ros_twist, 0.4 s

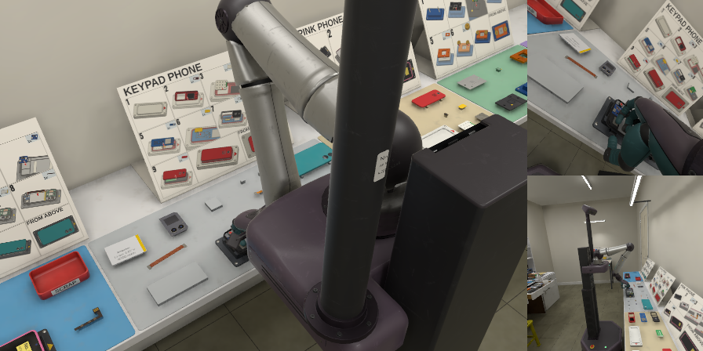R 339 53 26, 0 0 -100, 100 5 0, 13, tips 18 27 107, 17 67 109, 6 43 74, -10 41 65, -22 39 59. Base. Camera -321 424 904, 64 -40 -66, -55 -84 -2

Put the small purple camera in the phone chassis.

twist: {linear: {x: 0.027, y: -0.078, z: 0.052}, angular: {x: 0.00, y: 0.00, z: 0.00}}
gripper: {position: 0.011}
thumb: {thumb_x: 0.000, thumb_y: 0.003, thumb_z: -0.003}
index: {index_x: 0.003, index_y: -0.005, index_z: -0.002}
middle: {middle_x: 0.000, middle_y: 0.000, middle_z: 0.000}
ring: {ring_x: 0.000, ring_y: 0.000, ring_z: 0.000}
little: {little_x: 0.000, little_y: 0.000, little_z: 0.000}
cmd_vel: {linear: {x: 0.000, y: 0.000}, angular: {z: 0.000}}
